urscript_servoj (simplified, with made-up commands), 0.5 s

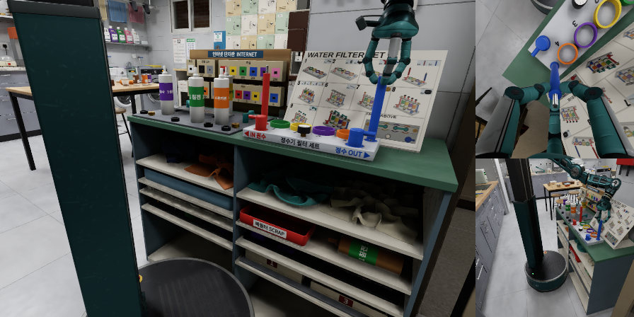R joints 9 49 31 -33 -103 -57, 557 -133 951, 0 1 -100, 69 73 0, 18, tips 0 -17 152, 16 9 153, -14 8 153. Torso joints 824. Base. Camera -57 -603 983, 39 85 -35, 91 -41 2
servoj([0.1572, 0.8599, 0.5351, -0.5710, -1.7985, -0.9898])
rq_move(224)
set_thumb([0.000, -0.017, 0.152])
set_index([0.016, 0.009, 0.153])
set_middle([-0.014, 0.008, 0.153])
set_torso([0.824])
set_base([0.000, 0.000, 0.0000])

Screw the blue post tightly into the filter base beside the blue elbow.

servoj([0.1297, 0.6437, 0.9674, -0.6924, -1.6595, -1.5250])
rq_move(204)
set_thumb([0.000, -0.024, 0.152])
set_index([0.021, 0.012, 0.153])
set_middle([-0.020, 0.011, 0.152])
